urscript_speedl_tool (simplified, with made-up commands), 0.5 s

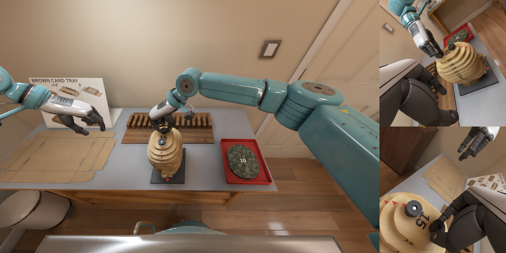R -102 383 322, 1 100 0, -100 1 4, 9, tips 14 31 124, 16 65 125, 7 44 66. L -324 328 272, 0 100 0, -94 0 -34, 21, tips 15 -22 124, 15 -72 126, 6 -44 74. Base. Head 0 49. Camera 622, 0 75 66, 100 0 0

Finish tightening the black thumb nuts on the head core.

right: speedl(in_tool([0.001, 0.000, 0.000, 0.00, 0.00, 1.36]), a=5)
right: rq_move(255)
right: set_thumb([-0.001, -0.006, 0.006])
right: set_index([-0.002, 0.007, 0.006])
right: set_middle([0.000, 0.002, -0.007])
left: speedl(in_tool([0.000, 0.000, 0.000, 0.00, 0.00, 0.00]), a=5)
left: rq_move(200)
left: set_thumb([0.000, 0.000, 0.000])
left: set_index([0.000, 0.000, 0.000])
left: set_middle([0.000, 0.000, 0.000])
set_base([0.000, 0.000, 0.000])
set_head([0.00, 0.00])
